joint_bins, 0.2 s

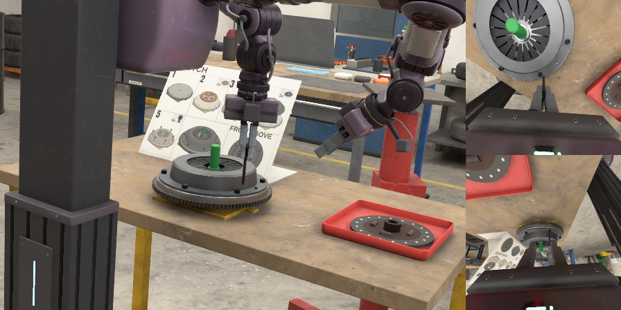R joints 77 91 -101 114 -51 32 25, 351 -272 987, 0 70 -71, -100 0 0, 30. L joints 94 -8 -110 97 -70 1 50, 324 -100 950, 0 1 -100, 58 -81 -1, 5. Torso joints 822. Base. Camera -891 -815 1296, 83 51 -24, 54 -84 9

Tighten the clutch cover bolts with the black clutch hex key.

128 128 128 128 128 128 128 69 128 128 128 129 128 127 129 0 128 128 128 128
